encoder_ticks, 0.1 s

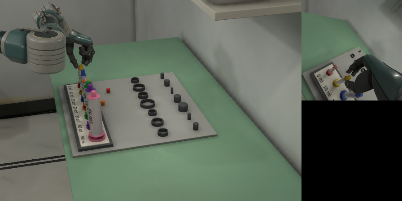R joints 87 30 -93 131 49 -73 70, 405 79 137, 3 2 -100, 80 60 3, 18, tips 15 30 125, 24 63 125, 6 63 125, -10 42 58, -22 41 52. Torso joints 677. Camera 590 -1510 805, 3 89 -46, 100 -4 -2
3033,2385,993,3536,2600,1216,2846,18,15,30,125,24,63,125,6,63,125,-10,42,58,-22,41,52,677

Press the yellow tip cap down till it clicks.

3030,2424,1002,3590,2554,1215,2865,24,15,27,124,24,66,125,6,65,125,-10,40,62,-21,40,56,677
